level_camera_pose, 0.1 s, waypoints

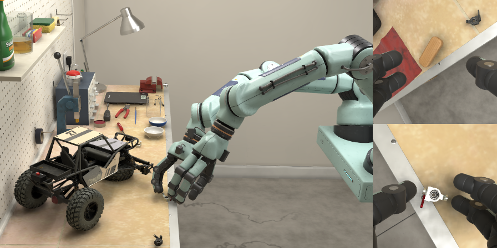R -25 826 1521, -39 85 -36, -84 -17 51, 45, tips 0 -35 177, 15 32 178, -15 33 178. L 28 657 1203, -45 87 -21, 43 42 80, 78, tips 0 51 177, 15 -50 178, -15 -49 178. Camera 860, 2 36 93, 100 -4 0
R494706630461585464416483551045t500500500i500500500m500500500 L507664551455587479543542580078t500500500i500500500m500500500

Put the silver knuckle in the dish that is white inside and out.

R494708630461585464416483551046
